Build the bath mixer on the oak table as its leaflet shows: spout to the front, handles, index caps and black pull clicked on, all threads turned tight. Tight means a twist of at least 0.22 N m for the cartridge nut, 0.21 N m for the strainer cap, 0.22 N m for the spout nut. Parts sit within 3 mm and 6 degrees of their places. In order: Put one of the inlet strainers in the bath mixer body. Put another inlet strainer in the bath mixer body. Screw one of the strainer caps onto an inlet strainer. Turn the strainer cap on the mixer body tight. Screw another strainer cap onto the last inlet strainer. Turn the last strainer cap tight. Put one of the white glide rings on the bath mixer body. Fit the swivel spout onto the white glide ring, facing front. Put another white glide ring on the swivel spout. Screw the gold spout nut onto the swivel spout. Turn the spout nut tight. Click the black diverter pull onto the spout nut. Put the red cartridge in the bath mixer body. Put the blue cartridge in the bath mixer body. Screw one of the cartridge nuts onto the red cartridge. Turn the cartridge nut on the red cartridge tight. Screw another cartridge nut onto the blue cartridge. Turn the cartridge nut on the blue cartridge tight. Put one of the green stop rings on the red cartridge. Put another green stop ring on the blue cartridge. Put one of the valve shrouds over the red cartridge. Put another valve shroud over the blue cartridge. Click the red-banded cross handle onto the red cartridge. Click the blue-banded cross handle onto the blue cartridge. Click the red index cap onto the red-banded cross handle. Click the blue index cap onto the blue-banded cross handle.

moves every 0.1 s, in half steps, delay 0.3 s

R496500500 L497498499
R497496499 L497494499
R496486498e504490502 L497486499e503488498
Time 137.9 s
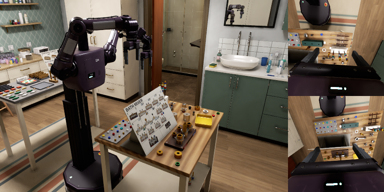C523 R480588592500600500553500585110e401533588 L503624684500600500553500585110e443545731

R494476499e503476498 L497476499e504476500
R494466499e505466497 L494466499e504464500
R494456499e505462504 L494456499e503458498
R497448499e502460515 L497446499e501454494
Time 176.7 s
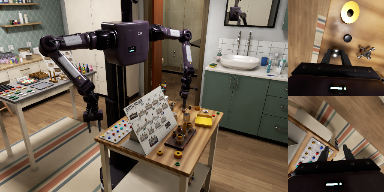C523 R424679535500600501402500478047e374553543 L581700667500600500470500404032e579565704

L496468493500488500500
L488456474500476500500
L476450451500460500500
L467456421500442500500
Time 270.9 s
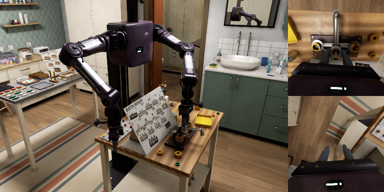C523 R460679493500600500496500600045e410558516 L561677550500600500444500417038e568576616

R514500500500492500500
R529504498500484500500
R551506494500470500500
R571508493500454500500
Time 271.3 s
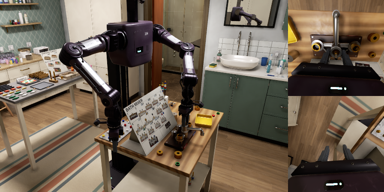C523 R461679493500600500495500600045e411558516 L561677550500600500444500417038e568576616

R591512495498434501500
R603514502498420501503 L499496503
R602514512500414500500 L499482503
R595516523499412498500 L499466506
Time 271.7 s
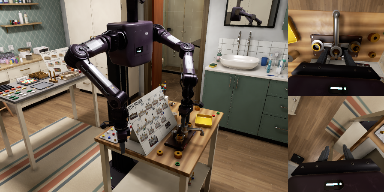C523 R471681492500600500473500596045e420559512 L561678550500600500444500417051e568576616

R590516538499410498500 L501444516
R586514550500412500500 L504428528
R586516562500414500500e584522506 L511436547e544464541
R582520567499420498500e580528511 L518456569500500500496e550472556
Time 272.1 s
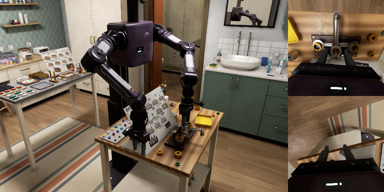C523 R494685493500600500420500560048e441563507 L562674550500600500444500417051e570574617

R566526560499438498500 L525486593
R550528546500458500500 L529510607500498500493
R528526530500478500500 L529526614
R511522514 L528532612501500502496
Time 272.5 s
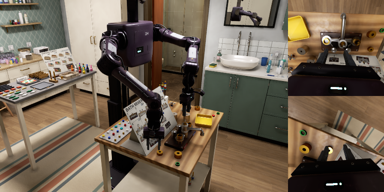C523 R515690507500600500400500492048e462569509 L565661562500600500444500417051e583567632

R500512504 L528534612
L527532611500498500497
L529534614
L531534613e503496595
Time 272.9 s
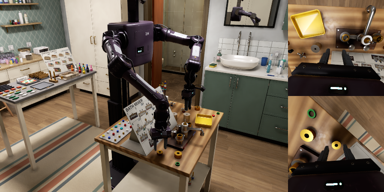C523 R520696513500600500403500477048e468572511 L572667587500600500445500417040e591569655

L531534613e496492592
L530532611500498500500e490492589
L530534611
L529534610
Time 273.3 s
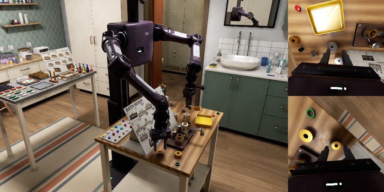C523 R520696513500600500403500478048e468572511 L578674612500600500445500416037e592568678

L528534608
L527536606500498500500
L523540589
L518540569
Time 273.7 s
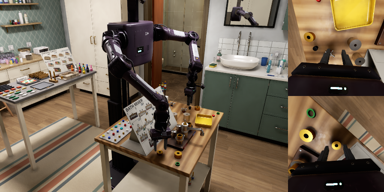C523 R521696513500600500403500478048e468572511 L585681633500600500446500416037e589567693

L511534540
L503524517
L499512503
R497500499
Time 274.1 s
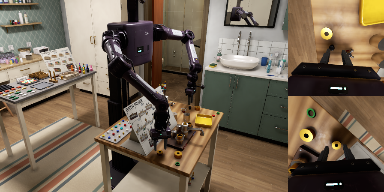C523 R521696513500600500402500478048e468572511 L590691655500600500447500415037e583567705

hold
hold
hold
hold
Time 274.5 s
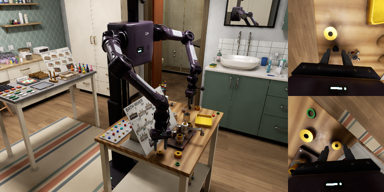C523 R521696513500600500402500478048e468572511 L591694655500600500447500415037e583568705

R496500498 L496498498
L497498495
R494500499
hold
hold
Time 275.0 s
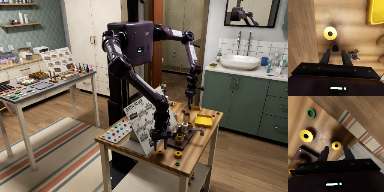C523 R520696512500600500403500478048e468572511 L591694655500600500447500415037e583568705

R498498501
R498502501
R497516499
R497528499
R497528499
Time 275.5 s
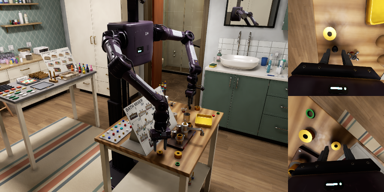C523 R520696512500600500402500478048e468572511 L591694655500600500447500415037e583568705

R497520499
R496510500
hold
hold
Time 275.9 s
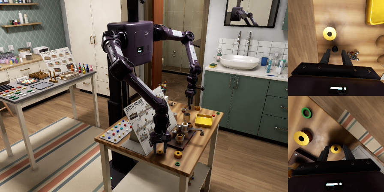C523 R520702512500600500402500478048e470575512 L591694655500600500447500415037e583568705

R498498501500500500480
hold
hold
hold
hold
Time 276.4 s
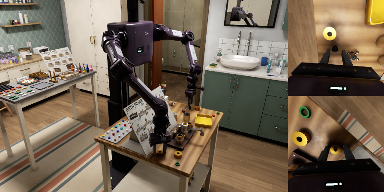C523 R520702512500600500403500478048e470576513 L591694655500600500447500415037e583568705

hold
R497498499500500500494
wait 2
R499484503499492498500
R501466506500480500500e493484493
R513448513500460500500e497476492
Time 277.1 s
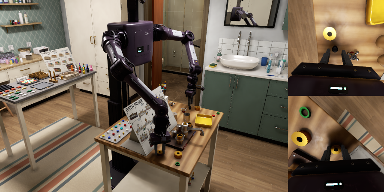C523 R520702512500600500402500478033e470576513 L591694655500600500447500415037e583568705

R525434525500440500500
R536432534498424501500
R541438543498414501500e533470503
R545444545500410500500 L498500501
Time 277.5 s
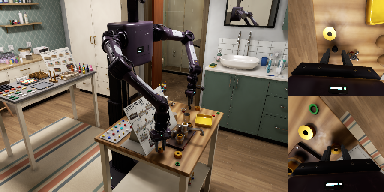C523 R522694514501600500410500456033e469570511 L591694655500600500447500415037e583568705

R545448542501408502500
R544454541501410502500e546474516
R544456543500410500500e538480516
R544456543502408499500
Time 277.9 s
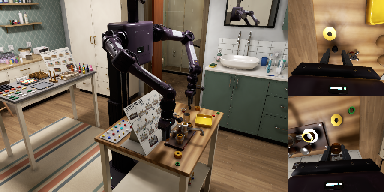C523 R532681523500600499457500410033e477562512 L591694655500600500447500415037e583568705

R544456543500408500500
R548454546500408500500
R550454549500410500500
R552456550500414500500
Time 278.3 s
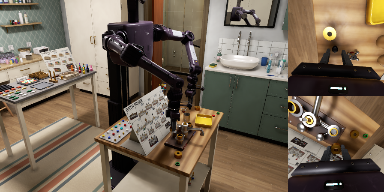C523 R543671533500600500526500403033e486556516 L591694655500600500447500415037e583568705

R554464551500422500500
R545486542500440500500
R532506532502460499500
R515520517502480499500
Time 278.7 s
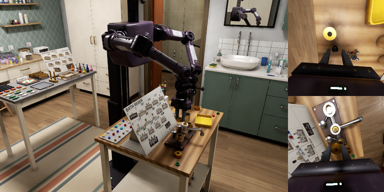C523 R555661544500600500581500441033e498548525 L591694655500600500447500415037e583568705

R502522503
R497514499
hold
hold
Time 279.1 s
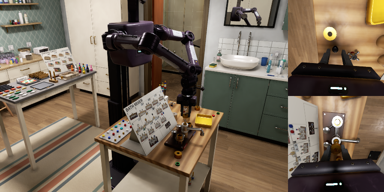C523 R561664550500600500593500464033e504550530 L591694655500600500447500415037e583568705

hold
hold
hold
hold
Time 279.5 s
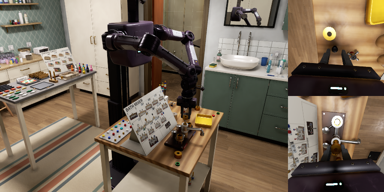C523 R561665550500600500593500464033e504550530 L591694655500600500447500415037e583568705

hold
hold
hold
R494498499
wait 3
R498498501
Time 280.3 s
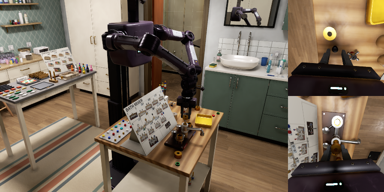C523 R561665550500600500593500464033e504550530 L591694655500600500447500415037e583568705

R498500504
R496502505
R497506502
R497508499
R496508498
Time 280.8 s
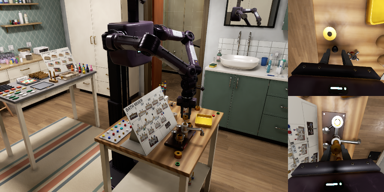C523 R561665550500600500593500464033e504550530 L591694655500600500447500415037e583568705

R496508500
R496508500
R497508499
R497508499
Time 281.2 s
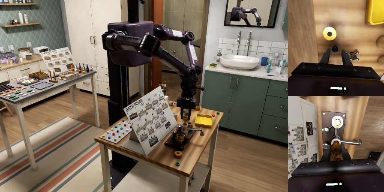C523 R561667550500600500593500464033e504552530 L591694655500600500447500415037e583568705

R497508499
R497508499
R496508500
R496510500
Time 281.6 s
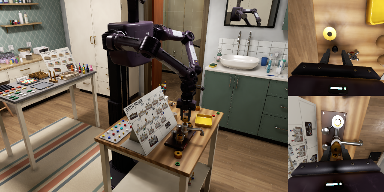C523 R561670550500600500593500464033e505553531 L591694655500600500447500415037e583568705

R497510499
R496508500e504520502
R497508499e501520502
R497508499e502516503
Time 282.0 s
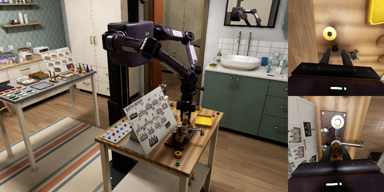C523 R561672550500600500593500464032e505555531 L591694655500600500447500415037e583568705

R496506500
hold
hold
hold
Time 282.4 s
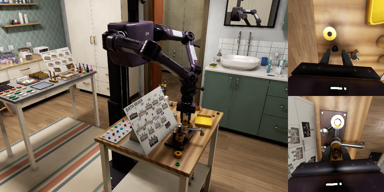C523 R561674550500600500593500464032e505558531 L591694655500600500447500415037e583568705

R496504500500502500500
R496504500500518500500
R496504500500542500500
R496504498500574500500
R496504498500602500500
R496504498500614500500
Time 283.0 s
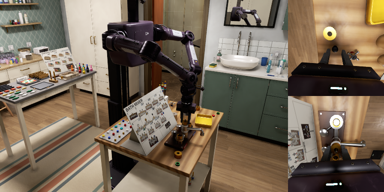C523 R561674550500600500587500450032e504559531 L591694655500600500447500415037e584568704

R496504498500616500500
R496504498500616500500
R496504498500618500500
R495504496500618500500
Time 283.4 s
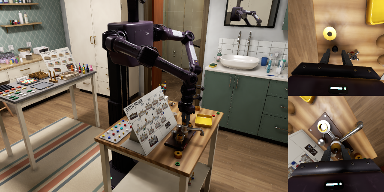C523 R561674550500600500523500403032e501567529 L591694655500600500447500415037e583568704

R495504496500616500500
R493504497500616500500
R493504497500618500500
R493504497500618500500e494526506
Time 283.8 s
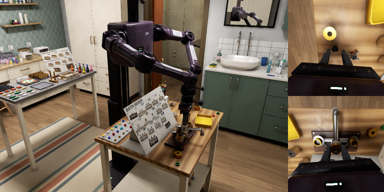C523 R561674550500600500448500415032e498572528 L591694655500600500447500415037e583568704

R493504497500616500500
R493504497500618500500
R493504497500618500500
R492504498500616500500e496514505
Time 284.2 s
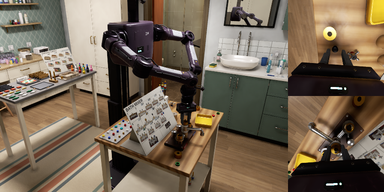C523 R561674550500600500401500486032e495579528 L591694655500600500447500415037e583568704

R492504498500616500500
R493504500500616500500e502502503
R493504500500618500500e506494501
R493504500500616500500e505502504
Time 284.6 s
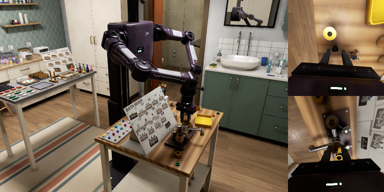C523 R561674550500600500434500575032e493584529 L591694655500600500447500415037e583568704

R493504500500612500514e505502504
R493504500500588500500
R493504500500554500500
R493504500500510500500
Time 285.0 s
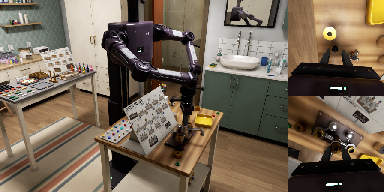C523 R561674550500600500516500599032e493583529 L591694655500600500447500415037e583568704

R496502500500470500500e508488502
R498498501500432500500
R500498500500404500500
R497498499500394500500
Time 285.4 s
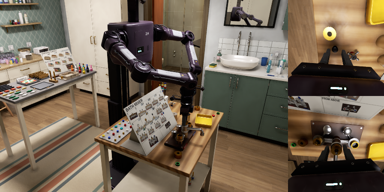C523 R560675550500600500527500596046e493583529 L591694655500600500447500415037e583568704

R497496499500392500500
R497498499500390500500e517470501
R499498498500392500500
R497498499500392500500
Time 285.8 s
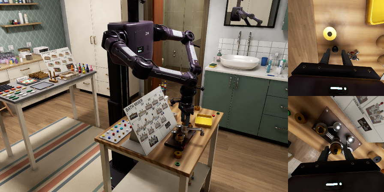C523 R561675550500600500451500587046e495579528 L591694655500600500447500415037e583568704

R498498501502392499500
R497498499502392499500
R497498499500392500500e520470509
R497498499499392498500
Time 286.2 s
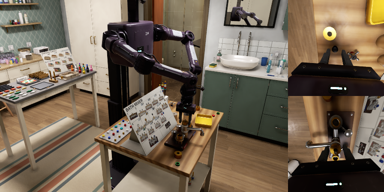C523 R561675550500600500402500522046e498572528 L591694655500600500447500415037e583568705

R497498499499392498500
R497498499500392500500e520468513
R497498499500392500500
R496498500500392500500
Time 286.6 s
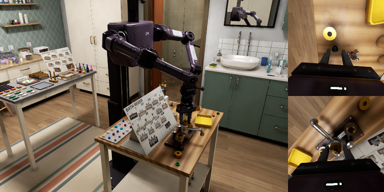C523 R561675550500600500418500443046e501566529 L591694655500600500447500415037e583568705

R496498500500392500500
R497498499500394500500e512488511
R497498499500396500482e506502506
R496500500500418500500
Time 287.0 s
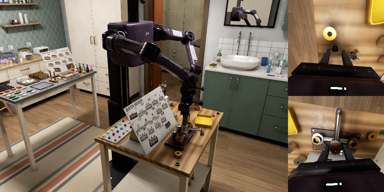C523 R561675550500600500488500401046e505558531 L591694655500600500447500415037e583568705

R497500499500446500500e502508503
R497498499500474500500
R496498500500492500500
R497498499
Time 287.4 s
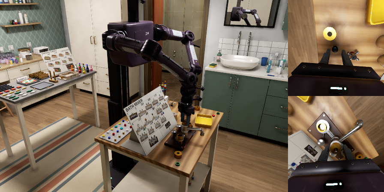C523 R561675550500600500548500412045e505558532 L591694655500600500447500415037e583568704

hold
R497498499500500500495
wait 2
R497498499501520497500
R497498499501544497500
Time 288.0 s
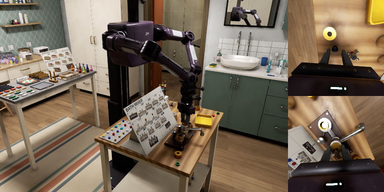C523 R561675550500600500551500414033e505558532 L591694655500600500447500415037e583568705

R497498499500572500500
R497498499500596500500
R497498499500606500500
R497498499500608500500
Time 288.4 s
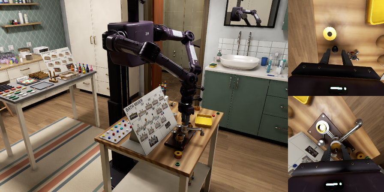C523 R561675550500600500521500402032e503561530 L591694655500600500447500415037e583568705

R496498498500608500500
R496498498500610500500
R496498498500610500500
R496498498500608500500
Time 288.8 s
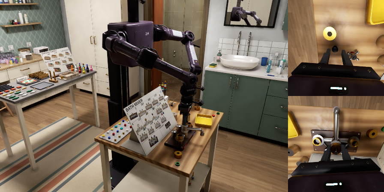C523 R561675550500600500443500418032e500569528 L591694655500600500447500415037e583568705

R496498498500608500500
R495498496500608500500e493522504
R495498496500608500500
R495498496500610500500
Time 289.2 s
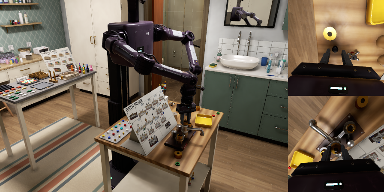C523 R561675550500600500401500488032e497576528 L591694655500600500447500415037e583568705

R495498496500608500500
R493498497500608500500
R493498497500608500500
R493498497500608500500e500508504
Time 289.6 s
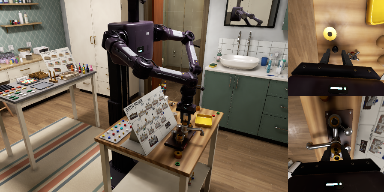C523 R561675550500600500424500565032e495581529 L591694655500600500447500415037e583568705

R493498497500608500500e505500504
R493498497500604500514e507496503
R492498498500582500500
R493498500500552500500
